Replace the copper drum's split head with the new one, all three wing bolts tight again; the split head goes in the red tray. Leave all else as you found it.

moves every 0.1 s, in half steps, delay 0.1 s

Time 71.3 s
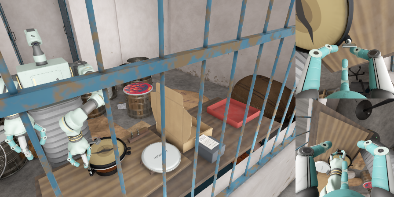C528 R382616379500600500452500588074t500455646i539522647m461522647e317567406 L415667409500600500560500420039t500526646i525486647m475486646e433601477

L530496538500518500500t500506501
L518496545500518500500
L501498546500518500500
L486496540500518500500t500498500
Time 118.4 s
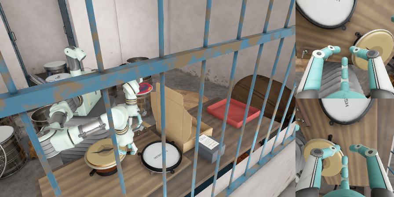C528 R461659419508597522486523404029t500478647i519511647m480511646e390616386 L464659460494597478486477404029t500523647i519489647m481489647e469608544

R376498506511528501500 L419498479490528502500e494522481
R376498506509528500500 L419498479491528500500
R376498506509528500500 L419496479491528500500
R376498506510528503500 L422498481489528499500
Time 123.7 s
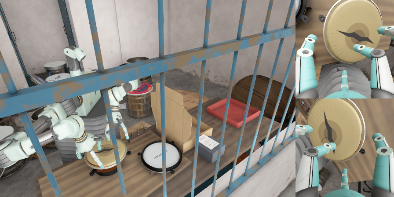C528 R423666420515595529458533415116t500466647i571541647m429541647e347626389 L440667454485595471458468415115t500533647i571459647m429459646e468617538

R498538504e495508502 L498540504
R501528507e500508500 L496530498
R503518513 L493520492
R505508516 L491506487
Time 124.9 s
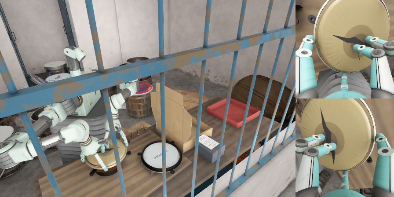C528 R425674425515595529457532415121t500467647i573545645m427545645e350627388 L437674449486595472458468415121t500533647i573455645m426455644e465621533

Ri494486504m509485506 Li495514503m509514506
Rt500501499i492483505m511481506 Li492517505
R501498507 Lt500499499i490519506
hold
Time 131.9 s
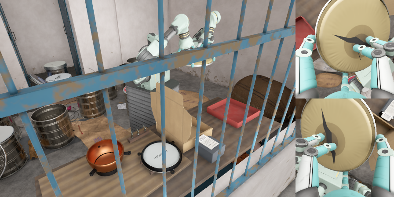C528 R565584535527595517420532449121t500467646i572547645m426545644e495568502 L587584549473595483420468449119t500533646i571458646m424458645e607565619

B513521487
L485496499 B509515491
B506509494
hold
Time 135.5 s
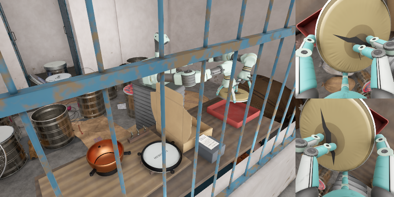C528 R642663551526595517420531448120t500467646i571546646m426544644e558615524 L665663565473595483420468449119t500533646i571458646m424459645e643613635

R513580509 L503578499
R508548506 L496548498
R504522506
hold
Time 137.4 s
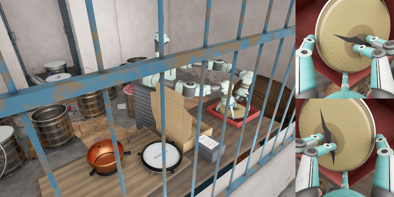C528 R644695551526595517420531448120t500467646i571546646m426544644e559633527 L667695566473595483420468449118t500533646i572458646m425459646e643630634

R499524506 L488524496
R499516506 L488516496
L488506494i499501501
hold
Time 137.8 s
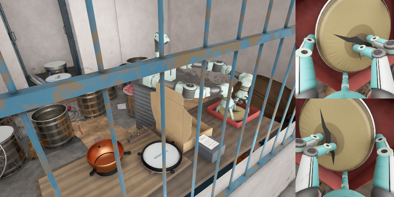C528 R644699551526595517420531448120t500467646i571545646m426544644e559636528 L667699566473595483420468449119t500533646i573457646m425459646e643632634

Li498502502
Li495505503
Li493508503
Li495508502
hold
R498494504 L493494496
R491494500 L499494502
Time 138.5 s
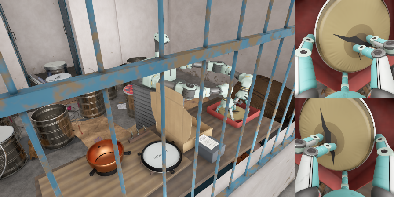C528 R644699551526595517420531448119t500467646i572545646m426543645e559636527 L667699566473595483420468449119t500533646i573458645m426458646e643632633

R485494495 L504494505
R479496492 L509496509
R477496488t500501500i490495504m509492504 L512496511
R477496488i491494504 L514496512i497496501
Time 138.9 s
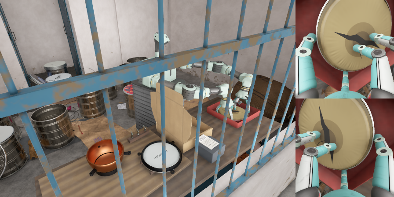C528 R642699550526595517420532448112t500467646i568543648m430536647e557636524 L669699567473595482420468449113t500533646i572462646m430464648e643632633

R479490489 L514488512i497492501
R482478491t500499500i495498502m503497501 L511476510i500494499
R488458494 L505456507t500501501i501499500
R491448495t500498501 L500448504i502503500
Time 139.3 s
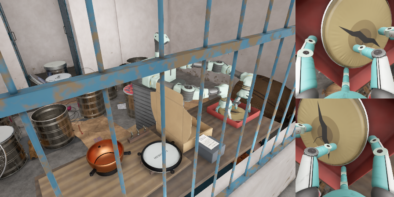C528 R639696548527595518420532449101t500467646i561538651m436531650e555635521 L672696568473594482421467449109t500533646i569457647m434468650e643630633

L496460503
R496480500
hold
hold
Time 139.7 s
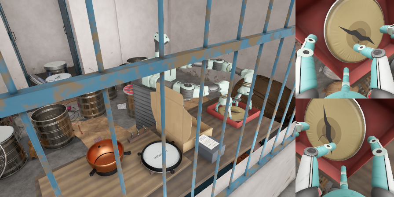C528 R639692548527595518420532449102t500466647i560539651m436531650e554632520 L672691569473594482420467449110t500534647i571459647m434468650e643628634

R496494500 L495494502
R496484500 L492484503
R494468499499500497500 L489470503
R496454500 L490454502
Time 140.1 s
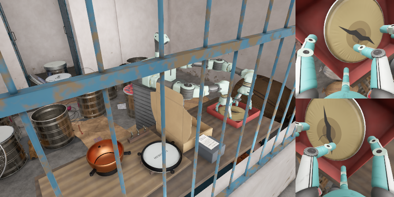C528 R639690548527595518420532449102t500466647i560539651m436531650e554630519 L672690569473594482420467449110t500534647i571459647m434468650e644627635

R496446500 L493446501
R496458500 L495456502
L495476502502500501500
R496492500
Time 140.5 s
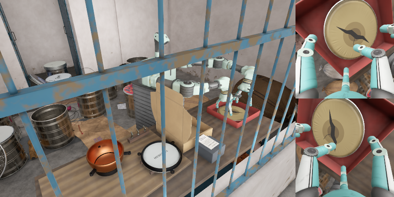C528 R639683548528595517421533449102t500466647i560539651m436531650e554626518 L671683569473594482420467449110t500534647i571459647m434468650e644623636

hold
L496496500
R497496501
hold
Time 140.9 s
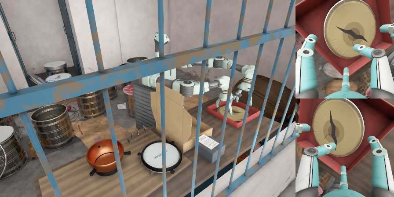C528 R639683548527595517421533449102t500466647i560539651m436531650e554626518 L671683569472594482421467449110t500534647i571459647m434468650e644622635

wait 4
R496498500 L494498499
R494498499 L492496498
hold
L493496501
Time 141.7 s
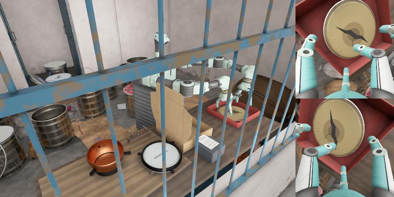C528 R638683547527595517421533449102t500466647i560539651m436531650e554626518 L671683568472594482421467449110t500534647i571459647m434468650e644622635

hold
hold
hold
R492472498t500485500i508501496m498507497 L491472500t500515500i497502499m498492496
R487444495500498500500t500482500i501496496m505503497 L485444499500498500500t500518500i490506500m505497496
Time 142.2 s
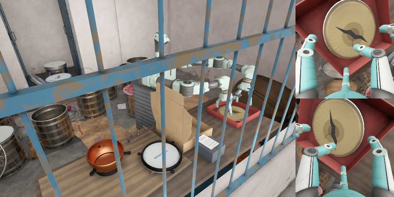C528 R638682547527595517421532449104t500463647i561539651m437532649e554626518 L671682569472594482421467449111t500536647i571459647m434467650e644622635

R480406490m506502497 L479406498
R473384491500496500500i496496498m507497499 L472384497501496498500t500511499i491505499m507502498
R471366490501496498500i493496499m509495500 L471368496500496500500t500507500i491505499m509504499
R470362489503496499500t500498500i492496499m510494500 L469362495500496500500t500505500i491505500m510505500
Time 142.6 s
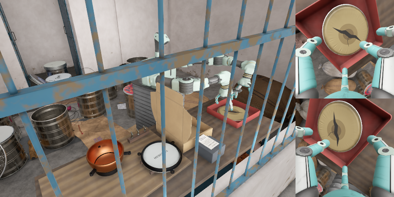C528 R635665546527594518421533447107t500448647i559534647m444532647e551615515 L667665568473595482421468447109t500554646i558466647m442467647e644612638

R472360488502496501500t500496500i491495500m510495500 L471360496500496500500t500498500i490506500m510506500
R472360488502496501500i491495500m503498500 L469360495500496500500t500499500i495503500m504502500
R472358488500496500500i492495500m504498500 L469360495t500497500i490506500m509506500
R470360489500496500500i496498500 L468360497500496500500t500504500i498501500m503502500
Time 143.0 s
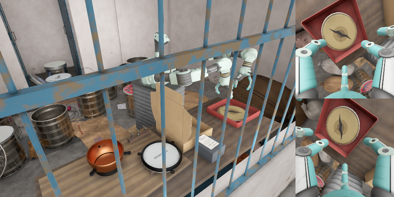C528 R632645544527594519423533446096t500444647i550529647m452528647e547600515 L664645567473595481423467446097t500554647i550471647m450471647e641599637

R468360488500496500500t500502500i497498500 L466360496500496500500t500501500i496502500m504502500
R464362486500496500500t500503500 L462362494500496500500t500499500
R457366483500494500500t500499500i500500499 L454366492499494502500t500496500
R448370478500492500500t500507500i490494499m511494499 L445370492499494502500t500492500i489506499m511507499
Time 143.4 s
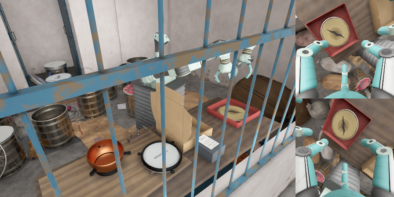C528 R627621542527594520424533444091t500446647i546526647m454527647e543585519 L659621566474594480424467444091t500555647i546473647m454473647e635585634

R436376472503490499500t500502500i499500500m501499500 L433376491499492502500t500480497i473515494m527516494
R425384466503490499500t500511499i487493499m512493498 L420384489498490499500t500501500i501500500m499500500
R413394460501488498500t500499500i504502500m495503500 L406396486498488499500t500505500m491495501
R401406456501486498500i504502500 L396408483500486500500
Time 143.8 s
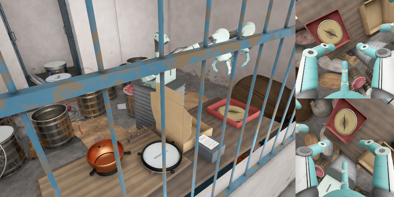C528 R614599536526594522428534440074t500453646i538522646m462522646e535573519 L646599564475594478428466440074t500548646i538478646m463479646e628574633

R392422452501484498500t500495500 L386422482499484502500
R385436448503484499500e422476460 L380436479499482502500
R379450443503482499500 L374450478496482503500i501499500
R377460442503482499500 L371460479496482503500e496496495
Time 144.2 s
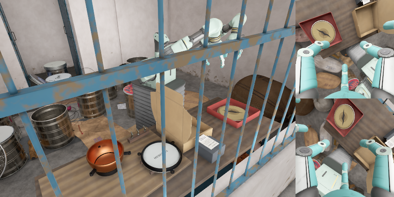C528 R598588529525594525433535434087t500448647i545526647m455526647e520567513 L629588562476594475433466434087t500551646i545475647m455474647e625568634

R374470443501482498500 L371470479496482503500
R379478447501482498500 L375478481498482504500
R395484455501484498500 L391482485498486504500
R417488464503488499500 L414486488498488504500
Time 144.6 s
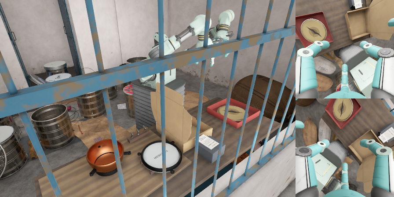C528 R576582518524593529442537427088t500448647i545526647m455526647e503567506 L606583558478593471441464427088t500552646i545474647m455474647e623567632

R450492479 L449492494
L478496500
hold
hold
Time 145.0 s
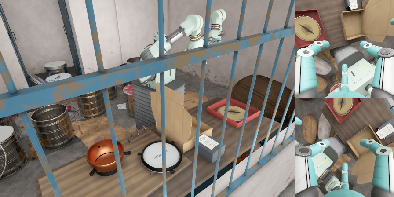C528 R569582515523592531444538426088t500448647i545526647m455526647e498567505 L599582556478593470444463426088t500552646i545474647m455474647e623567631

hold
hold
hold
hold
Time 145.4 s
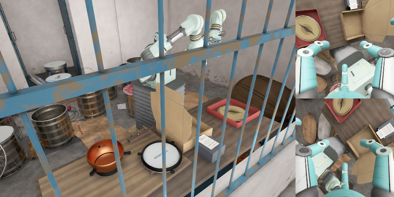C528 R569582516523593530444538426088t500448647i545526647m455526647e498567505 L599582557478593470444463426088t500552646i545474647m455474647e623567631

hold
R502500505 L501500503
hold
hold
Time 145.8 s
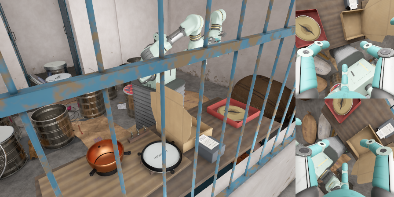C528 R570582516523593530444538426088t500448647i545526647m455526647e498567505 L599582557478593470444463426088t500552646i545474647m455474647e623567631

L500498504
hold
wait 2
B499499501
B496494505
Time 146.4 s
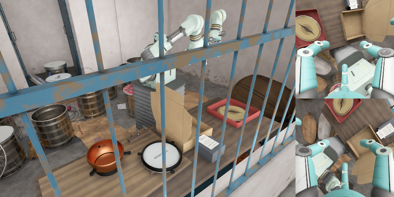C528 R570582516523593530444538426088t500448647i545526647m455526647e498567505 L600582557478593470444463426088t500552646i545474647m455474647e623567631

B491487510
L493496501 B486480515
B482473520
R488496501 B478467525
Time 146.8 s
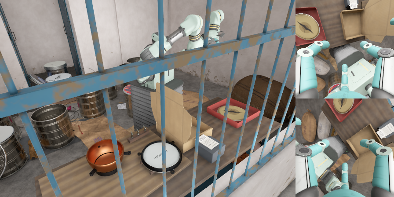C528 R564582517521593531448538423088t500448647i545526647m455526647e494567502 L592582559479593469448463423088t500552646i545474647m455474647e614567634

B474461530
B471455534
B468450538
B465446541
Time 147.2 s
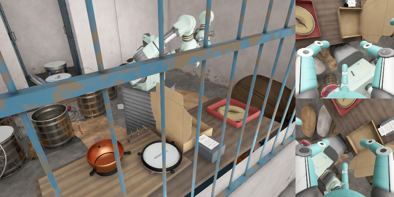C528 R553582516518593533456538419088t500448647i545526647m455526647e485567495 L577582561482593467456463418088t500552646i545474647m455474647e592567637

B463443543
B461440545
B460438547
B459436548
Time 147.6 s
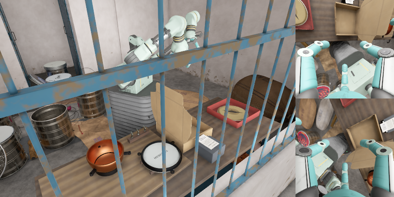C528 R538582514513593535467538414088t500448647i545526647m455526647e474567485 L556582562487593465467463413088t500552646i545474647m455474647e561567639

B460436548
B460437548
B461438547
B462440545
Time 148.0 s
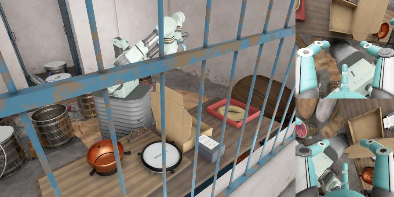C528 R523582510508593537479538410088t500448647i545526647m455526647e464567472 L534582559492593464479463410088t500552646i545474647m455474647e529567637

B464443542
B466448540
B468452537
B471457533
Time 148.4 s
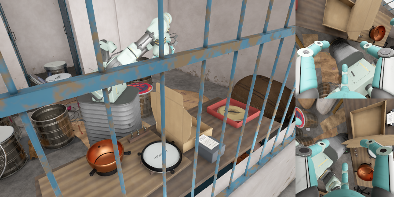C528 R513582505505592538488538408088t500448647i545526647m455526647e457567460 L518582555496593463488463408088t500552646i545474647m455474647e502567632

B475462528
B479469524
B483475519
B488482514
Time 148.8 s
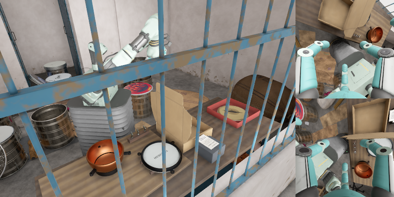C528 R505582501502592538495538408088t500448647i545526647m455526647e453567453 L507582551498593463495463407088t500552646i545474647m455474647e486567627

B493489509
hold
B499499501
B499499500
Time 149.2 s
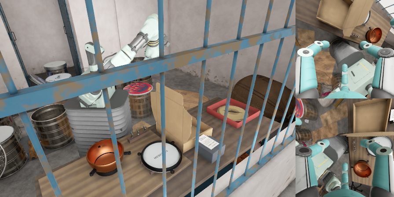C528 R504582500501593538496538408088t500448647i545526647m455526647e452567451 L506582551499593463496463407088t500552646i545474647m455474647e482567626

B499498501
B498497502
B497496503
B496495504
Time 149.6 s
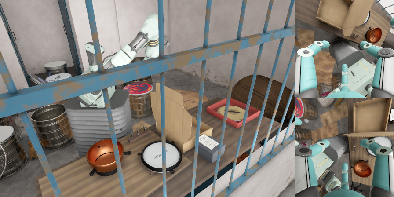C528 R503582500501593538497538408088t500448647i545526647m455526647e451567450 L504582550499593463497463407088t500552646i545474647m455474647e481567625

B497495504
B496494504
B496494505
B495493506
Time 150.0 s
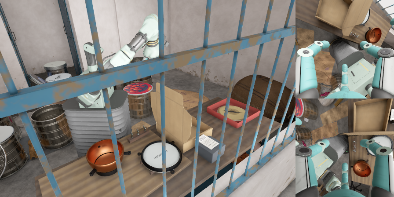C528 R502582499501593538498538407088t500448647i545526647m455526647e451567449 L503582550499593463498463407088t500552646i545474647m455474647e478567624

B495493506
B494492506
B494492506
B494491507
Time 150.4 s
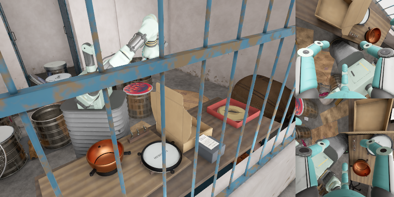C528 R500582498500593538499538407088t500448647i545526647m455526647e450567447 L500582549500593463500463407088t500552646i545474647m455474647e474567623

B494491507
B494491507
B494491507
B494490507
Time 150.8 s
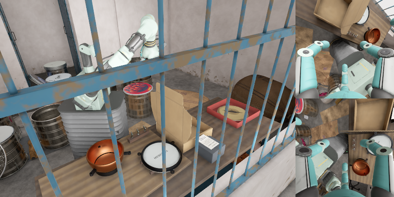C528 R499582497499593538501538407088t500448647i545526647m455526647e449567444 L497582548501593463501463407088t500552646i545474647m455474647e470567621

B493490507
B493491507
B493491507
B494491507
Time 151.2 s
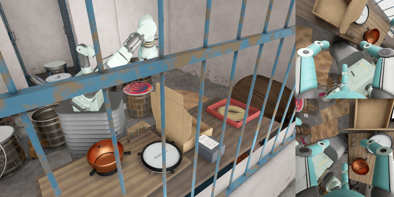C528 R496582495498593538503538407088t500448647i545526647m455526647e448567442 L494582546502593463503463407088t500552646i545474647m455474647e465567619

B494491507
B495492507
B495492506
B495493505
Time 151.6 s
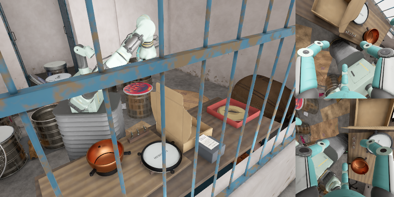C528 R495582494498593538505538408088t500448647i545526647m455526647e448567440 L492582545502593463505463407088t500552646i545474647m455474647e462567617

B495493505
B496494505
B496494505
B496495504
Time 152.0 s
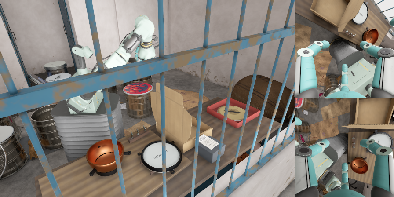C528 R494582493497593538506538408088t500448647i545526647m455526647e447567438 L490582544503593463506463407088t500552646i545474647m455474647e458567615

B497496503
B498497502
B498497502
hold
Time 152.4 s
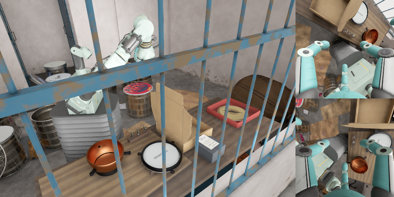C528 R493582493497593538507538408088t500448647i545526647m455526647e447567437 L489582543503593463507463407088t500552646i545474647m455474647e457567615

hold
hold
hold
hold
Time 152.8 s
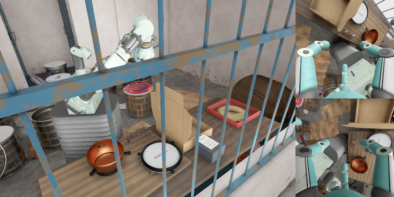C528 R493582493497593538507538408088t500448647i545526647m455526647e447567437 L488582543503593463507463407088t500552646i545474647m455474647e457567614

hold
hold
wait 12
R495502479500498500500 L491502478500498500500
R491504455500496500500 L482504451500496500500
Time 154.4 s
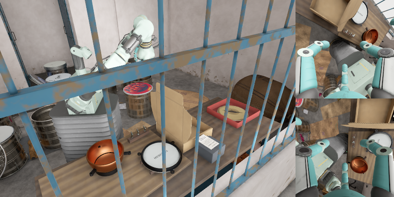C528 R493582493497593538507538408088t500448647i545526647m455526647e447567437 L488582543503593463507463407088t500552646i545474647m455474647e457567614

R487510419500492500500 L473510417500492500500
R484512395500490500500 L466512391500490500500
R482516381498488499500 L461516374500488500500
R482518376498488499500 L461518370500488500500
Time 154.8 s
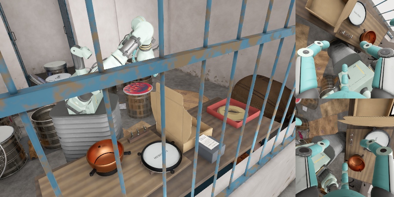C528 R491584477495593537512538408088t500448647i545526647m455526647e441568428 L484584526505593464512463408088t500552646i545474647m455474647e460566604

R486524378498486499500 L463524371500486500500
R488534382498486499500 L467534375500486500500
R496548388498486499500 L474548379498486499500
R503562394500486500500 L481562387498488499500
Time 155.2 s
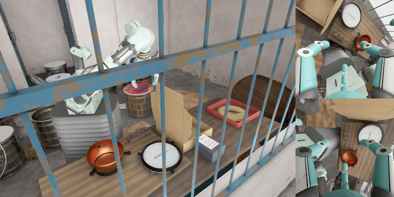C528 R489589458493593537518537409088t500448647i545526647m455526647e434571420 L478589507507593465519464409088t500552646i545474647m455474647e462567587

R513578404500488500500 L492580397498488499500
R519592413499488502500 L500592408498488499500e530558423
R527606429497488501500 L508606423500488500500
R534612443498490499500 L514612437498490499500
